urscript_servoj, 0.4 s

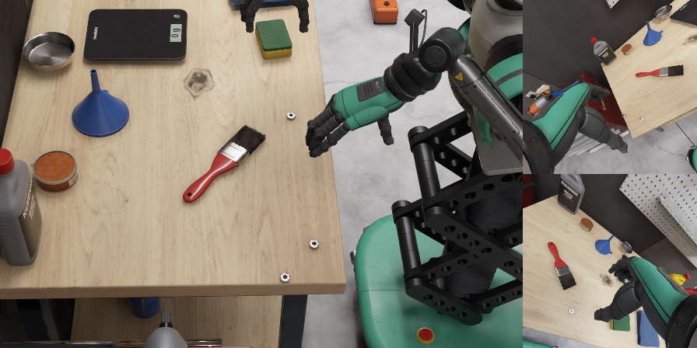R joints 123 26 -82 103 -101 97 -102, 483 -5 242, 0 0 -100, 100 -7 0, 83, tips 15 -2 124, 21 95 126, 4 96 125, -13 96 122, -28 97 106. L joints 30 101 23 123 102 -90 36, 383 321 284, 0 0 -100, -100 0 0, 96, tips 15 12 123, 21 -106 124, 4 -106 125, -13 -107 122, -28 -104 102. Torso joints 218. Camera 582 1242 1271, -4 -65 -76, -100 4 3
servoj([2.1505, 0.4511, -1.4250, 1.7900, -1.7629, 1.6977, -1.7722]) # right
rq_move(34) # right
set_thumb([0.015, -0.002, 0.124]) # right
set_index([0.021, 0.095, 0.126]) # right
set_middle([0.004, 0.096, 0.125]) # right
set_ring([-0.013, 0.096, 0.122]) # right
set_little([-0.028, 0.097, 0.106]) # right
servoj([0.5157, 1.7552, 0.4026, 2.1397, 1.7796, -1.5695, 0.6323]) # left
rq_move(0) # left
set_thumb([0.015, 0.012, 0.123]) # left
set_index([0.021, -0.106, 0.124]) # left
set_middle([0.004, -0.106, 0.125]) # left
set_ring([-0.013, -0.107, 0.122]) # left
set_little([-0.028, -0.104, 0.102]) # left
set_torso([0.218])

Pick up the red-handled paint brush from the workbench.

servoj([2.0730, 0.2333, -1.5639, 1.6254, -1.8769, 1.7242, -1.4761]) # right
rq_move(58) # right
set_thumb([0.015, 0.003, 0.125]) # right
set_index([0.021, 0.090, 0.126]) # right
set_middle([0.004, 0.092, 0.125]) # right
set_ring([-0.012, 0.091, 0.122]) # right
set_little([-0.027, 0.093, 0.108]) # right
